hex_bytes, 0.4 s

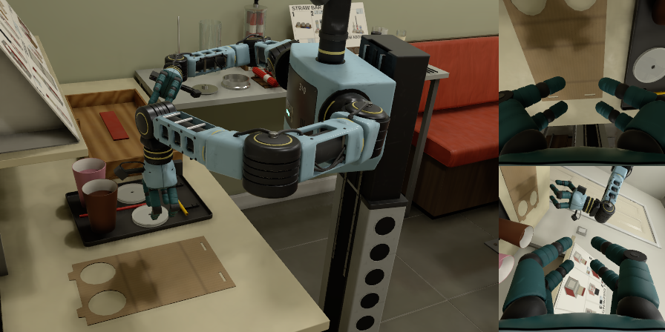R -198 484 1271, -5 4 -100, 37 -93 -5, 23, tips 19 -20 131, 19 20 131, -19 20 131, -19 -20 131. L -160 638 973, 1 100 0, -34 0 94, 36, tips 19 26 112, 19 -26 113, -19 -26 113, -19 26 113. Base. Camera 769, 2 47 88, 100 -5 0

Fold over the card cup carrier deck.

75C6608726E0499850C97800800800800800800800800800800800800A447169517FA8077A3ACF8008338118007B38058007B3805800859805800800800
